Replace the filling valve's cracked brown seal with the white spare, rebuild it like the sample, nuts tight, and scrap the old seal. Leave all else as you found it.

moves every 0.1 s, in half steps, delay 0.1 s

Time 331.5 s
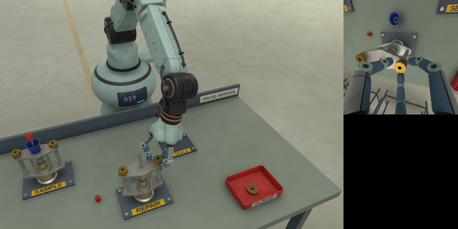C537 R490654391476597491597524499039t500472647i524514647m476514646e475550466

R499500502527388514500t500504499i495497498m504497498
R499500502528390512500t500503500i498499500m502499500
R500500500528388512500t500503499i496498499m504498499
R500500500528386512500t500500501i500500501m500500501
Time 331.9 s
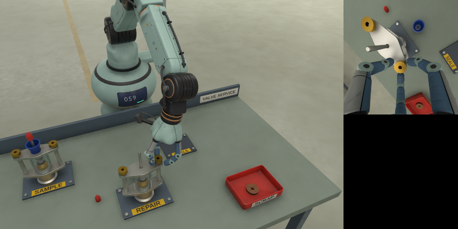C537 R490654391476597491562523575034t500475646i521512646m478512646e475550467

R500500500528386510500t500503499i496498499m503498499
R498500501527396507500t500504501i497498501m503498501
R498500499516434502500m507496501
R498500499505478497500t500504501i497498501m503499501
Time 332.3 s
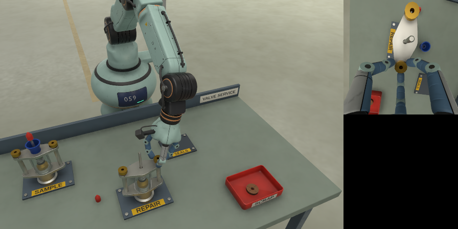C537 R490654392477597492485505599029t500478646i519511646m481511646e474550466

R500500500501502496500t500501500i499499500m501500500
R500500500499514498500t500504498i494497497m505497497
R500502500491548495500t500508496i490494495m510494495
R500500500483584493500i491495495m509495495
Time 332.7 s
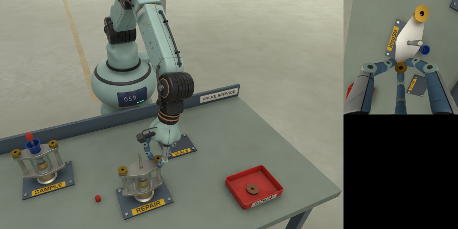C537 R490654391479598492480504598025t500479647i518510647m483510647e474550466

R502500501478604490500t500507497m508495496
R502500501476610489500t500508497i490496496m508494496
R501498498476614489500t500509496i489496495m509493495
R501498498478612490500t500510495i488496495m510492494
